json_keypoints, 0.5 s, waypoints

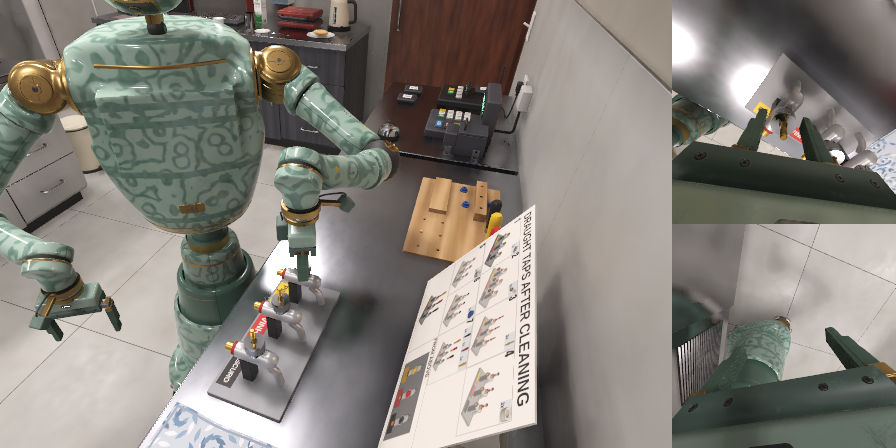R 327 -250 822, 0 0 -100, 0 -100 0, 110. L 433 225 1023, -1 -1 -100, 99 -15 -1, 47. Base. Camera 987 142 1561, -76 20 -61, 24 97 2
{"right": {"points": [327.4, -249.9, 942.3, 327.2, -184.9, 822.3, 327.1, -314.9, 822.3]}, "left": {"points": [433.5, 225.4, 1143.3, 465.5, 219.7, 1023.1, 399.7, 229.4, 1023.5]}, "base": [0.0, 0.0, 0.000]}

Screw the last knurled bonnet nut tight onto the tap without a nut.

{"right": {"points": [327.3, -249.9, 942.4, 327.2, -184.9, 822.3, 327.1, -314.9, 822.4]}, "left": {"points": [433.4, 224.9, 1143.7, 469.7, 231.0, 1023.3, 395.2, 217.3, 1024.0]}}
